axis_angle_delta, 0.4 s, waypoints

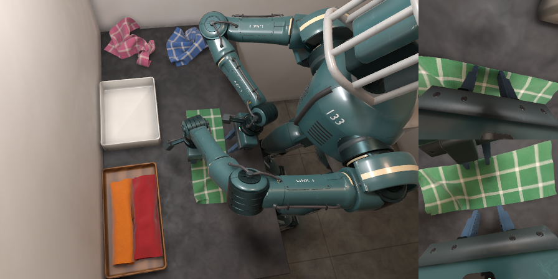R 310 -51 55, 37 -1 -93, -1 -100 0, 40. L 440 -46 14, 1 0 -100, -5 -100 0, 43. Camera 511 372 1063, -12 -40 -91, -99 15 6

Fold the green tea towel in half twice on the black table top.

right position: 0.0 0.0 0.0
left position: 0.0 0.0 -0.4; gripper: 3.9
